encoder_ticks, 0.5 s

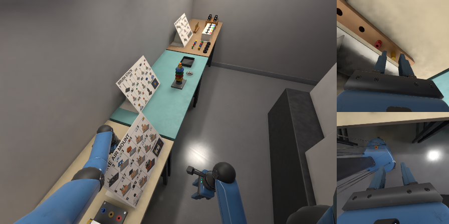R joints 1 -22 131 19 -106 113, 302 -152 1013, 5 30 -95, 95 -31 -5, 44. L joints 5 34 40 3 -74 -93, 605 252 875, 0 -5 -100, 100 6 0, 34. Torso joints 841. Base. Camera 109 -9 1765, 67 -7 -74, -11 -99 0
2060,1798,3543,2259,844,3334,44,2105,2433,2501,2079,1208,995,34,841,0,0,2048

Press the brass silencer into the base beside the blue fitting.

2060,1798,3543,2259,843,3335,44,2106,2456,2430,2079,1256,992,34,841,0,0,2048
